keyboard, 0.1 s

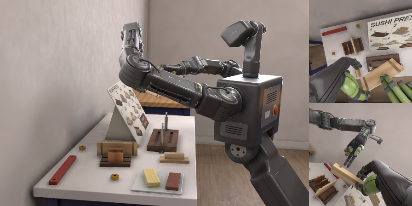R 18 239 1527, -57 77 -28, -72 -63 -29, 7, tips 15 34 124, 24 56 126, 6 56 125, -10 42 56, -22 42 51. L -20 213 1447, 70 64 32, 59 -77 25, 75, tips 15 -2 124, 24 -92 125, 6 -92 125, -10 -40 66, -22 -39 59. Base. Camera 528, 0 21 98, 100 -2 0

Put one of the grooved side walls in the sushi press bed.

R> d1 r11 w1 x7
